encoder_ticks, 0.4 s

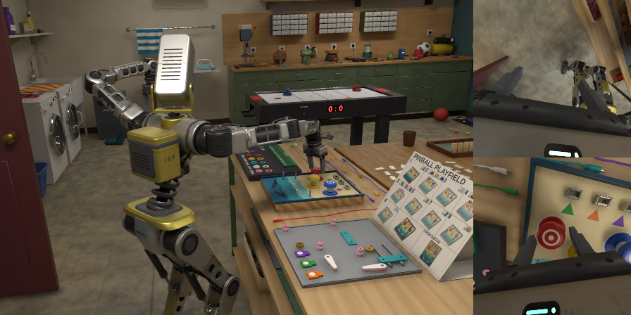R joints 89 20 -108 37 -82 70 33, 648 -257 92, 17 -5 -98, -26 -97 0, 65. L joints 21 124 -7 104 125 -97 8, 293 448 359, 0 0 -100, 0 -100 0, 110. Torso joints 366. Base. Camera -912 -1145 748, 71 63 -32, 66 -75 -3
3064,2277,823,2474,1119,2847,2419,65,2285,3462,1967,3231,3473,944,2135,110,366,0,0,2048

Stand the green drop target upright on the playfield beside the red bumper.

3103,2328,819,2565,1116,2872,2461,65,2286,3462,1967,3232,3473,944,2136,110,366,0,0,2048
